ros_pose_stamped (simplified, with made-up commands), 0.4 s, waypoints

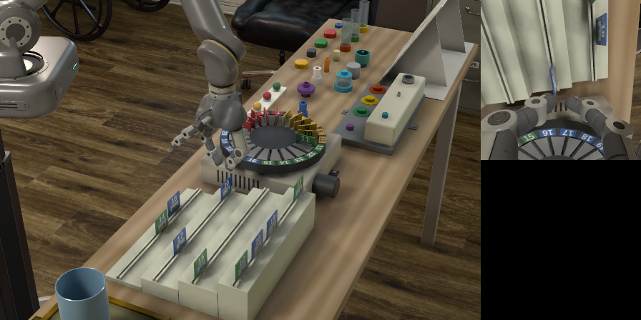R 532 -30 139, 0 2 -100, -84 54 1, 12, tips 0 -19 176, 30 125 157, 0 16 178, -30 125 157. Base. Camera 678 -1537 1104, -6 84 -54, 100 7 0
pose: {position: {x: 0.5319, y: -0.0299, z: 0.1392}, orientation: {x: -0.478, y: 0.879, z: 0.006, w: 0.005}}
gripper: {position: 0.0118}
thumb: {thumb_x: 0.0000, thumb_y: -0.0187, thumb_z: 0.1761}
index: {index_x: 0.0303, index_y: 0.1246, index_z: 0.1570}
middle: {middle_x: 0.0000, middle_y: 0.0164, middle_z: 0.1777}
ring: {ring_x: -0.0303, ring_y: 0.1246, ring_z: 0.1570}
base: {forward: 0.0000, left: 0.0000, turn_left: 0.000}

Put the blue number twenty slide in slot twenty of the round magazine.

pose: {position: {x: 0.5309, y: -0.0624, z: 0.1210}, orientation: {x: -0.559, y: 0.829, z: 0.000, w: 0.000}}
gripper: {position: 0.0119}
thumb: {thumb_x: 0.0000, thumb_y: -0.0189, thumb_z: 0.1762}
index: {index_x: 0.0303, index_y: 0.1240, index_z: 0.1568}
middle: {middle_x: 0.0000, middle_y: 0.0159, middle_z: 0.1776}
ring: {ring_x: -0.0303, ring_y: 0.1250, ring_z: 0.1573}
base: {forward: -0.0001, left: 0.0000, turn_left: 0.000}
